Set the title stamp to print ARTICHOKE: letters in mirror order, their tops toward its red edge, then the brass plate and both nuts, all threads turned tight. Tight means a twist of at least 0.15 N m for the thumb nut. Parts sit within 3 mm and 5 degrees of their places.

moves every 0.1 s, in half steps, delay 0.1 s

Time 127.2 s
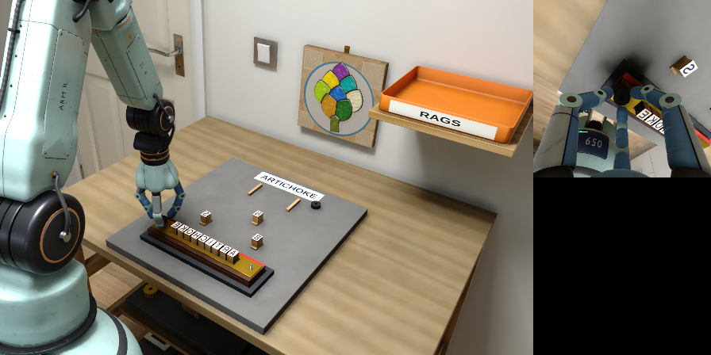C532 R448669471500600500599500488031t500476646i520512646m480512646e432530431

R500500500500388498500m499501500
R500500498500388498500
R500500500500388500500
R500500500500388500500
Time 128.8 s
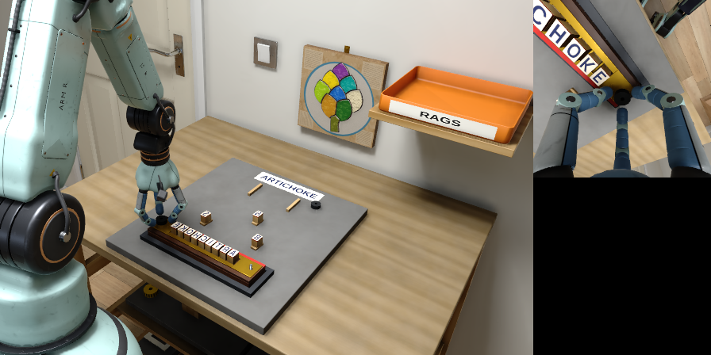C532 R448670471500600500400500502033t500476646i521512646m479513646e432530431

R500500500498388500500
R500502500500388498500
R500502500500396500500t500504500i496498500m503498500
R500502500500436500500
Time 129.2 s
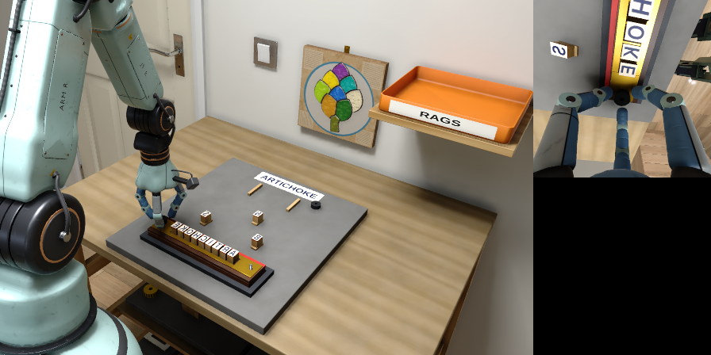C532 R448670471500600500431500428033t500476646i521512646m479512646e432531431

R500502500500476500500t500504500
Rt500504500i496498500m503498500
Rm503498500
Rt500499500m503498500
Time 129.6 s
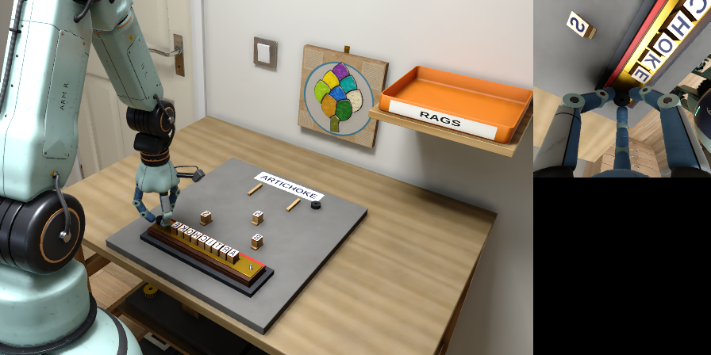C532 R448670471500600500446500416023t500480647i516509647m483509646e432531431

Rt500504498i495497497m504497498
Rt500509496i490494494m510494495
Rt500511495i488493493m511494493
Rm511494494
R500498500500508500500
R500498500500546500500
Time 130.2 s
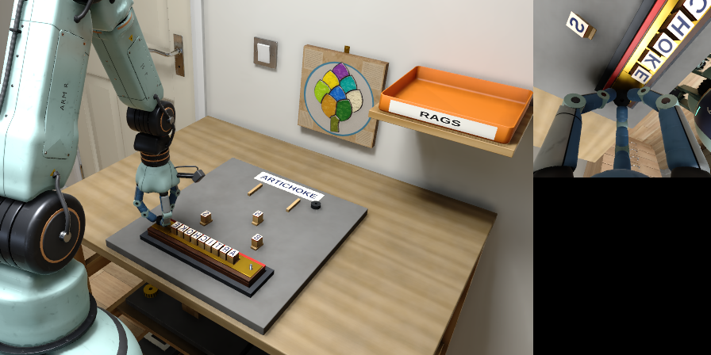C532 R448670471500600500441500419020t500482646i515508645m485509645e432531432

R500500500500588500500
R500500500500608500500
R500498500500610500500t500510495i487494493m511492493
R500498500500612500500t500512495i485493492m513490492
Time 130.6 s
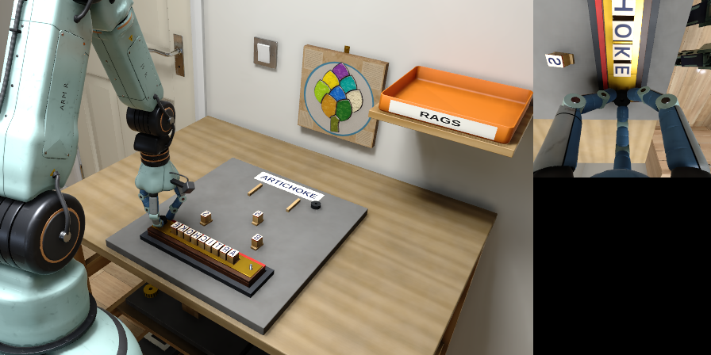C532 R448670471500600500401500485020t500482645i515508645m485510645e432531432

R500500500500612500500t500513494i483492491m515489491
R500500500500612500500
R500498500502610500500
R500498500502612500500
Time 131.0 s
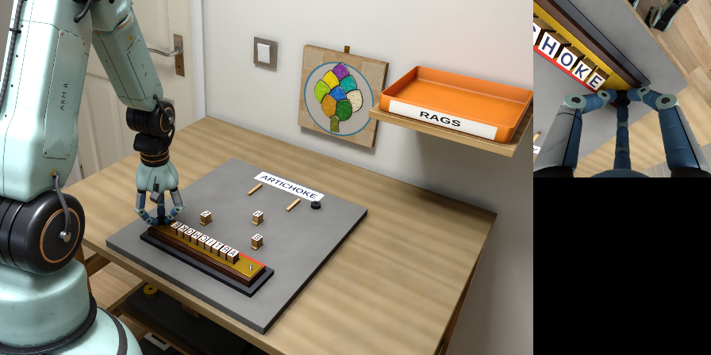C532 R448670471500600500417500556019t500483645i515508645m485510645e432531431

R500500500500612502500
R502500500500612502500
R502500500500610500500
R500500500500614500500
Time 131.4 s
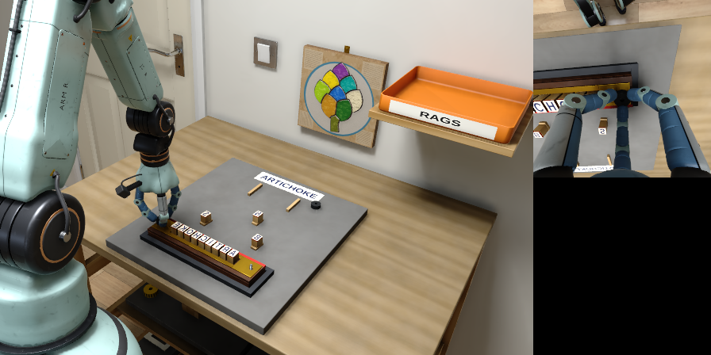C532 R448670471500600500485500599019t500483645i515508645m485510645e432531431

R500500500500614500500
R502500500500612500500
R502500500502612500500
R500500500502612500500i482493490m514489491
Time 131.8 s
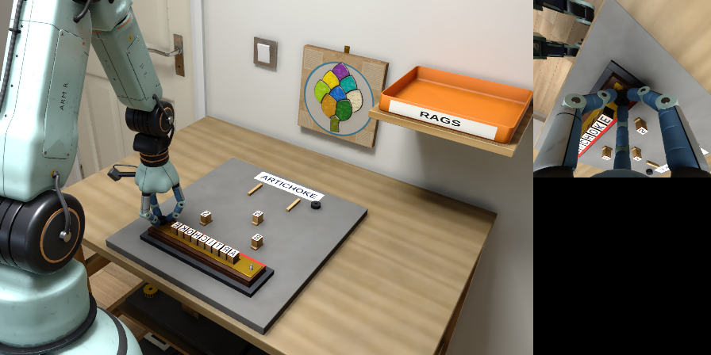C532 R448670471501600500572499570019t500483645i515508645m485509645e432531431

R500500500500612502500
R502500500500612502500
R500500500500612500500
R500498498500612500500
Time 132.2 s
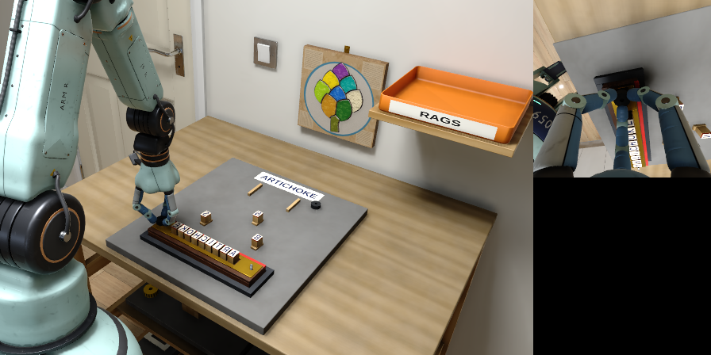C532 R448670471500600500600500493019t500483645i515508645m484509645e432531432

R500500498500610500500
R500500500500610500500
R500500500500612500500
R500500500502612500500
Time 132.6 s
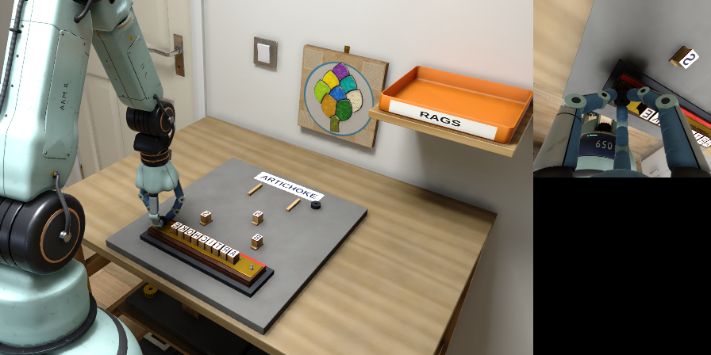C532 R448670471500600499562500422019t500483645i515508645m484509645e432531432

R500500500502612500500
R500500500500612500500
R498500500500604500500
R498500500500566500500
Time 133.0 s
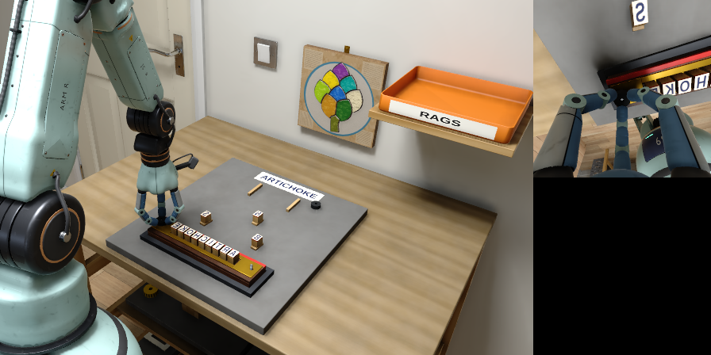C532 R448670471500600500496500400019t500483645i515508645m484509645e432531432

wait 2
Rt500508497i488496495m509492495
Rt500506497i491497496m507494496
R500498500t500502499i497499499m503498499
R500496502500492500500t500499500i501500500m499501500
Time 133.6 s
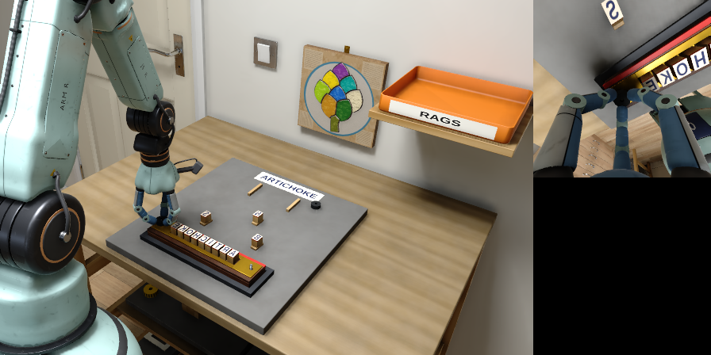C532 R448670471500600500485500401020t500482646i515509646m484509645e432531432

R500496502500454500500t500497500i503501500m498501500
R500498500500412500500t500497500i503501500m498501500
R500500500500392500500
R500500500500390500500i501501500
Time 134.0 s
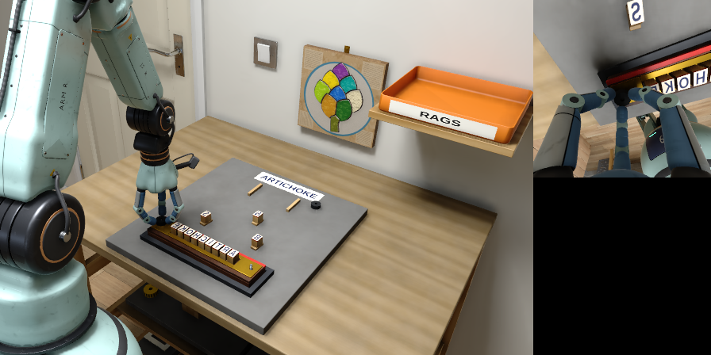C532 R448670471500600500539500408026t500479646i518510646m481511646e432531431

R500500500500390500500t500499500i501501500
R500500500500388500500t500498500i502502500m499501500
R500500500500388500500m498501501
R500500500500388498500t500498501i502501501
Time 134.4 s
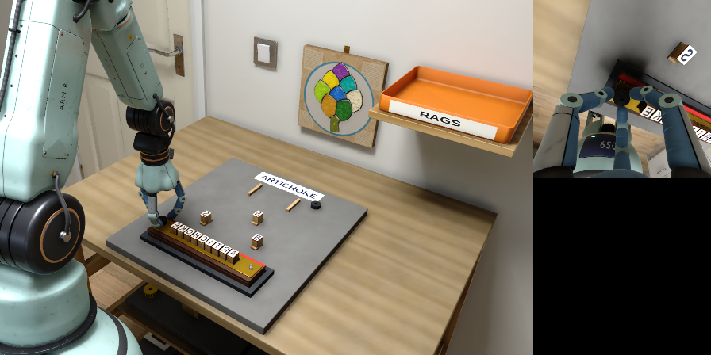C532 R448670471500600500590500457029t500477646i519511646m481511646e432531431

R500500500500388498500
R500500500500388500500m499501500
R500500500498388500500
R500500500498390500500
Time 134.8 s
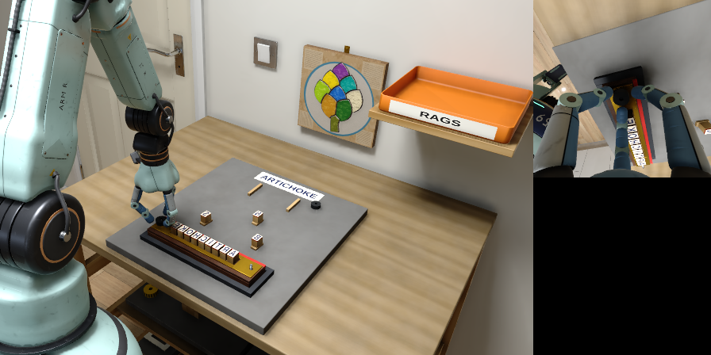C532 R448670471500600500588500548032t500476647i521512647m479512647e432531431

R500500500500388500500
R500500500500388500500
R500500500500390500500
R500500500500388500500
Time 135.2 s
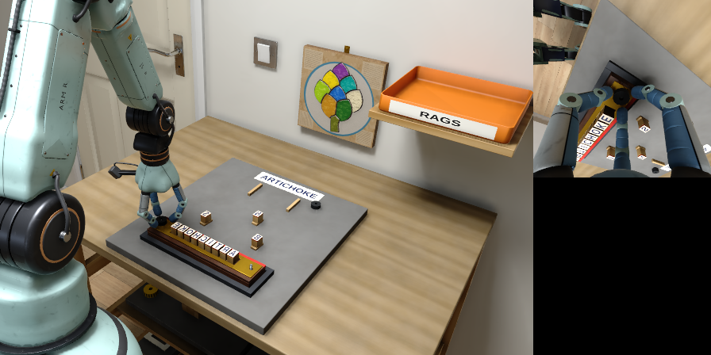C532 R448670471500600500523500597032t500476647i521512647m479512647e432531431

R500500500500388500500
R500500500500388498500
R500500500500388498500
R500500500500388500500
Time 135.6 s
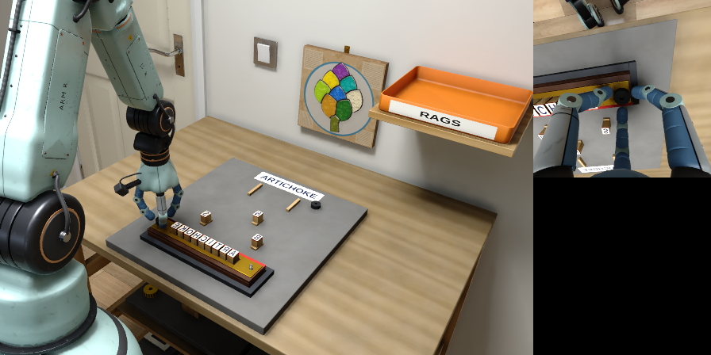C532 R448670471500600500452500588032t500476647i521512647m479512647e432530431

R500500500500388500500
R500500500500388498500
R500500500500388498500
R500500500498388500500
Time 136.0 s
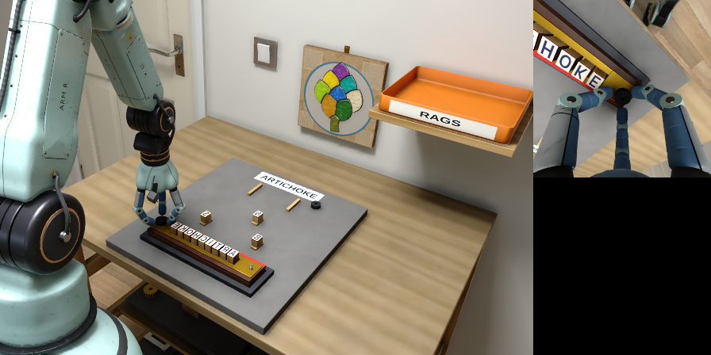C532 R448670471500600500401500513032t500476647i521512647m479512647e432530431

R500500500498388500500
R500502500500388500500
R500502500500388500500
R500502500500396500500t500506500i495497500m504497500
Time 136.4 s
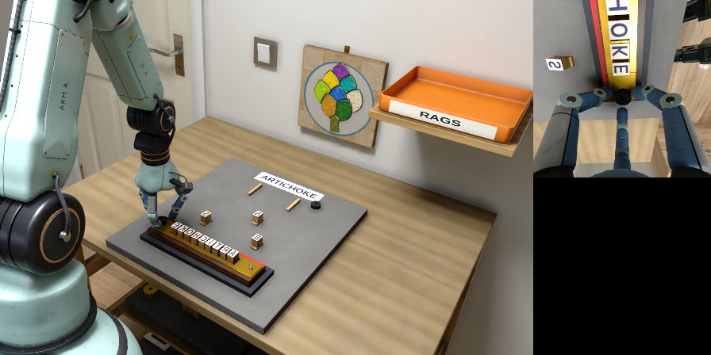C532 R448670471499600500418499443032t500476647i521512647m479512647e432531432

R500500500500434500500
Ri495497500
R500500500t500501500i499499500m502499500
Rt500503498i495497497m505498498
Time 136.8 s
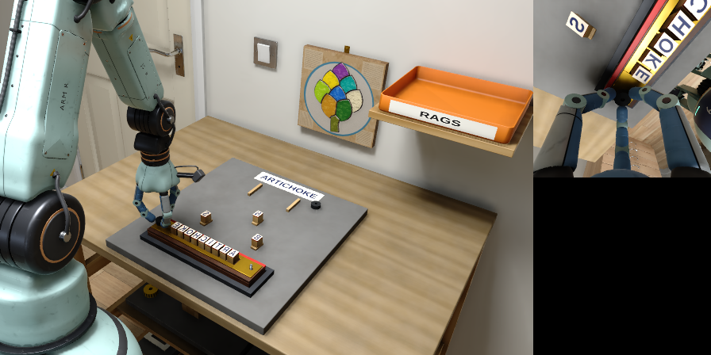C532 R448670471500600499446499416022t500482646i516509646m483510646e432531432

Rt500506497i491495495m508496496
hold
R500500500t500507497i490494495m509495495
R500500500502508500500t500508496i488493493m512493494
R500500500502546500500t500509496i487492493
R500500500500588500500t500509496i486492493m512493494
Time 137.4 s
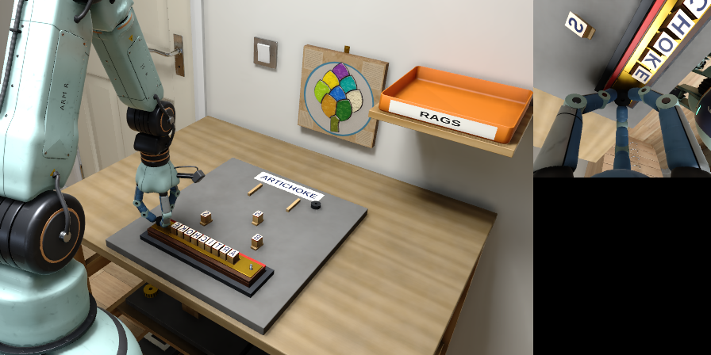C532 R448670471500600500441500419020t500483646i516509646m484509646e432531432

R500500500500608500500m512493494
R500500500500610500500t500511495i484492491m514492492
R500500500500612500500t500512494i481491490m515491491
R500500500500612502500t500513494i481491489m516491491
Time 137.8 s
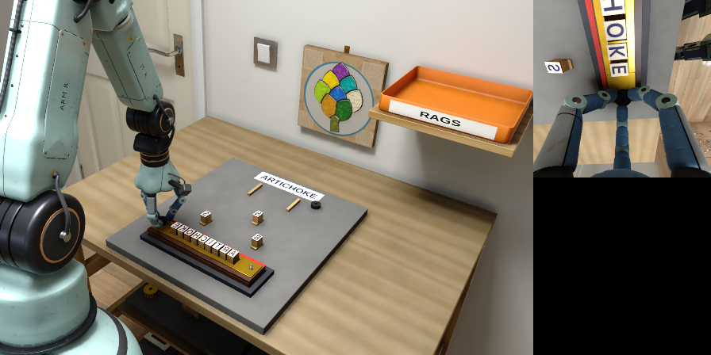C532 R448670471500600500401500485019t500483646i516508646m485509645e432531432

R500500500500614502500
R500500500500612500500m515491492
R500500500500612500500
R500500500500612500500
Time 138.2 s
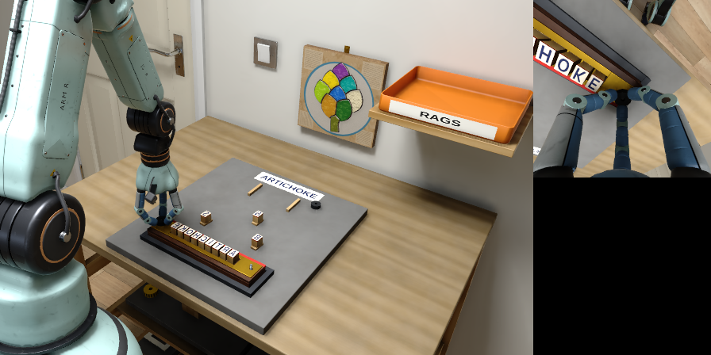C532 R448670471500600500423500564019t500483646i516508646m485509645e432531431

R500500502500612502500
R500500502500612502500
R500500500500612500500
R500500500500610500500
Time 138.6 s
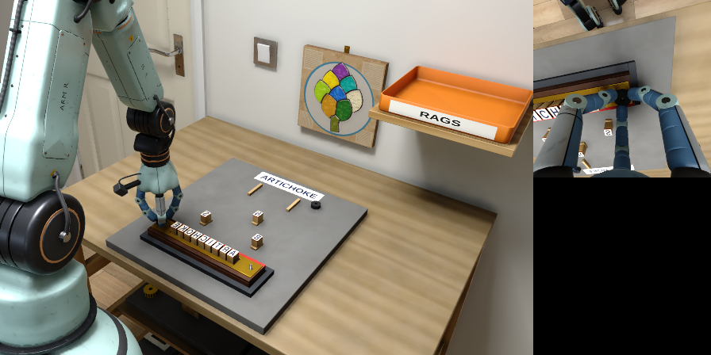C532 R448670471500600500496500600019t500483646i516508646m485508645e432531432

R500500500502612500500
R500500500502612500500
R500500502500612500500
R500500502500612502500
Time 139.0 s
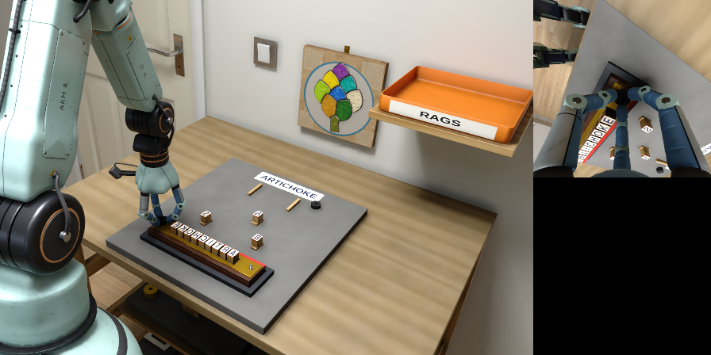C532 R448670471501600500571499570019t500483646i516508646m485508645e432531432

R500500500500612502500
R502500500500612500500i482492490m515493492
R502500500500614500500
R500500500502610500500
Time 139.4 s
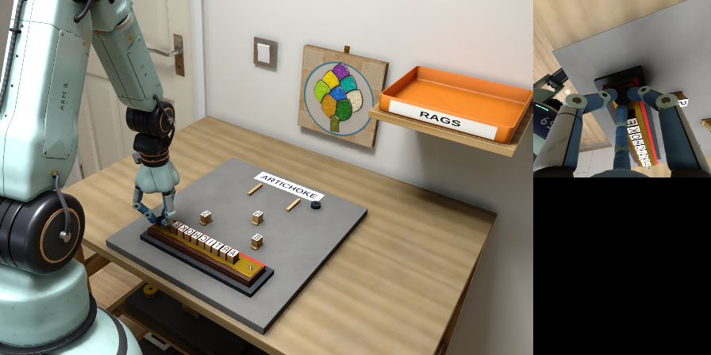C532 R447670471500600500598500483019t500483646i516508646m485508645e432531432

R502500500500610500500
R502500500500612500500
R502500500500614500500
R500500500500610500500
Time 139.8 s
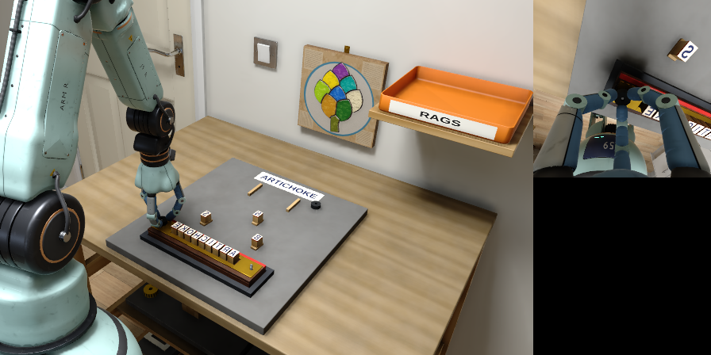C532 R448670471500600500562500421019t500483646i516508646m485509645e432531432

R500502500500610500500
R500500500500604500500
R500500500500566500500
R500500498500526500500
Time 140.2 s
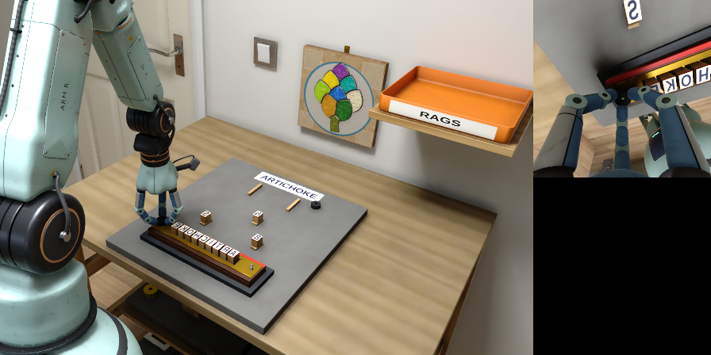C532 R448670471500600500487500401019t500484646i516508646m485509645e432531432

hold
Rt501512494i482493491m513492493
Rt500509496i486495494m510494495
R500500500t500503498i495498498m504498498
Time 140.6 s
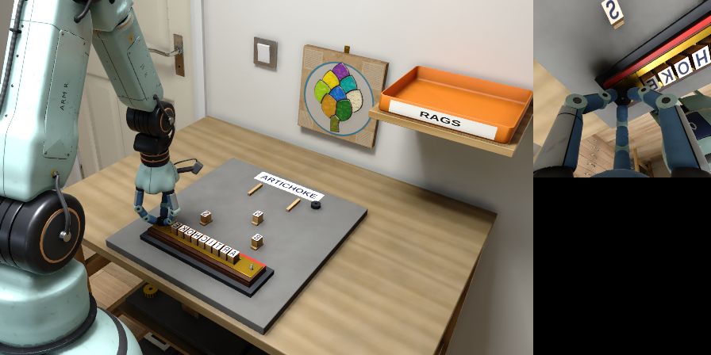C532 R448670471500600500485500401019t500483646i516508646m485508645e432531432

R500498500500492500500t500499500i501500500m499501500
R500498500500450500500t500497500i503501500m498502500
R500498500500408500500t500496500i503502500m497502500
R500500500500388498500
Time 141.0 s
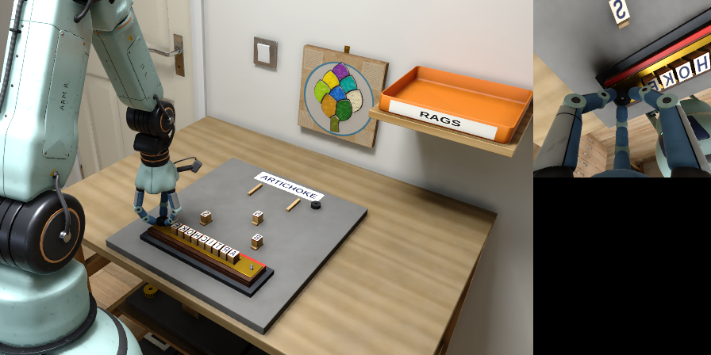C532 R448670471500600500510500401024t500481646i518510646m483510646e432531431

R500500500500384498500t500497500
R500500500500382500500t500498500i501501500
R500500500500384500500t500498501i501501500m498501501
R500500500500382500500t500498501
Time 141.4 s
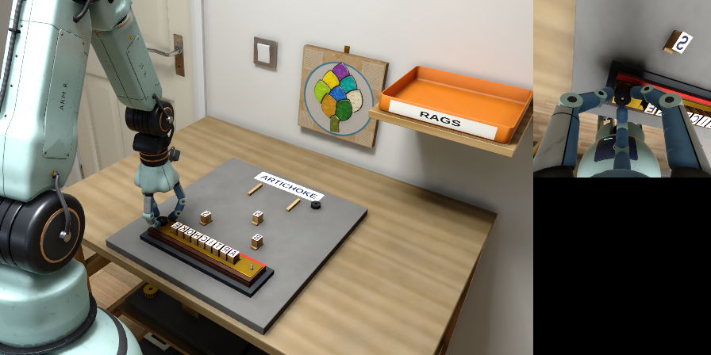C532 R448670471500600500588500453030t500477646i520511646m481511646e432531431

R500500500500384500500i501501500
R500500500500384500500
R500500500498382500500
R500500500498384498500
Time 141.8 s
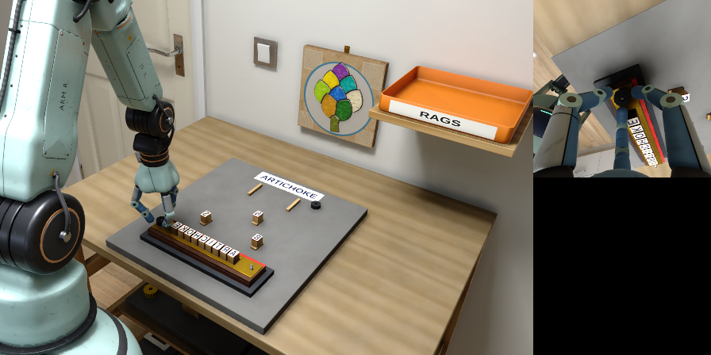C532 R448670471500600500592500538032t500476647i521512646m479512647e432531431

R500500500500384500500
R500500500500382500500
R502500500500384500500
R500500500500384500500
